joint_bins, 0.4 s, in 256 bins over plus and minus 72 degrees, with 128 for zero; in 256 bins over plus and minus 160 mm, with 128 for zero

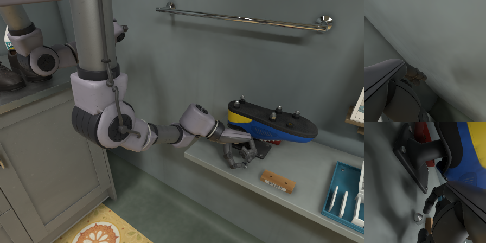R joints -12 -1 72 -70 -53 56, 337 -393 796, -20 -62 -76, 90 -43 10, 15, tips 15 26 108, 23 68 109, 5 43 74, -11 40 66, -27 37 60. L joints 4 2 97 -33 -79 66, 475 382 953, 10 3 -99, -43 -90 -7, 96, tips 15 12 123, 26 -105 124, 5 -106 125, -16 -106 122, -40 -102 103. Torso joints 594. Base. Camera -222 -573 1320, 66 51 -54, 61 -80 -1

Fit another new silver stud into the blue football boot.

130 128 124 127 129 130 38 128 128 128 128 128 128 128 128 128 128 128 128 128 128 128 128 128 128 128 128 128 255 128 128 128 128 128 128 128 128 128 128 128 128 128 128 128 128 128 128 128
